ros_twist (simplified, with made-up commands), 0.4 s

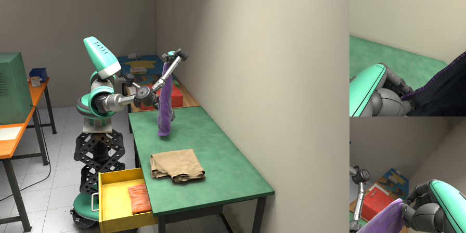R 485 -90 1363, -5 53 -85, -6 84 53, 0, tips 24 59 118, 21 73 125, 5 39 121, -13 56 122, -28 58 109. L 509 -26 930, -9 -92 -38, -100 9 0, 0, tips 15 -39 125, 21 -53 126, 1 -50 125, -13 -47 122, -28 -49 109. Base. Camera 72 -1836 1841, 23 87 -43, 97 -25 1

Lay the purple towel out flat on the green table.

right_twist: {linear: {x: -0.006, y: -0.012, z: -0.002}, angular: {x: 0.00, y: 0.00, z: 0.00}}
right_gripper: {position: 0.000}
right_thumb: {thumb_x: 0.000, thumb_y: 0.000, thumb_z: 0.000}
right_index: {index_x: 0.000, index_y: 0.000, index_z: 0.000}
right_middle: {middle_x: 0.000, middle_y: 0.000, middle_z: 0.000}
right_ring: {ring_x: 0.000, ring_y: 0.000, ring_z: 0.000}
right_little: {little_x: 0.000, little_y: 0.000, little_z: 0.000}
left_twist: {linear: {x: -0.019, y: 0.125, z: 0.048}, angular: {x: 0.00, y: 0.00, z: 0.04}}
left_gripper: {position: 0.000}
left_thumb: {thumb_x: 0.000, thumb_y: 0.000, thumb_z: 0.000}
left_index: {index_x: 0.000, index_y: 0.000, index_z: 0.000}
left_middle: {middle_x: 0.000, middle_y: 0.000, middle_z: 0.000}
left_ring: {ring_x: 0.000, ring_y: 0.000, ring_z: 0.000}
left_little: {little_x: 0.000, little_y: 0.000, little_z: 0.000}
cmd_vel: {linear: {x: 0.000, y: 0.000}, angular: {z: 0.000}}
